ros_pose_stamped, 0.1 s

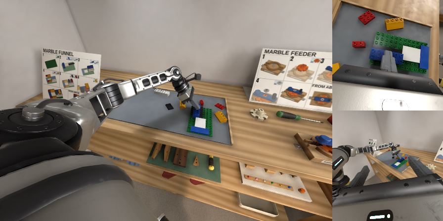R 368 -214 1134, 18 98 -9, 98 -18 2, 110. L 571 273 849, 30 -58 -76, -89 -45 -1, 0. Base. Head 43 40. Camera 99 56 1239, 56 52 -64, 68 -74 0
right_pose: {position: {x: 0.3675, y: -0.2136, z: 1.1337}, orientation: {x: -0.564, y: -0.478, z: -0.521, w: 0.427}}
right_gripper: {position: 0.1100}
left_pose: {position: {x: 0.5714, y: 0.2730, z: 0.8488}, orientation: {x: 0.799, y: -0.493, z: 0.295, w: 0.179}}
left_gripper: {position: 0.0000}
base: {forward: 0.0000, left: 0.0000, turn_left: 0.000}
head: {pan: 0.744, tilt: 0.701}

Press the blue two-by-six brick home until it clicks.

right_pose: {position: {x: 0.3703, y: -0.2121, z: 1.1337}, orientation: {x: -0.565, y: -0.478, z: -0.519, w: 0.427}}
left_pose: {position: {x: 0.5694, y: 0.2737, z: 0.8435}, orientation: {x: 0.801, y: -0.495, z: 0.287, w: 0.177}}
left_gripper: {position: 0.0003}
base: {forward: -0.0002, left: 0.0000, turn_left: 0.001}
head: {pan: 0.742, tilt: 0.700}
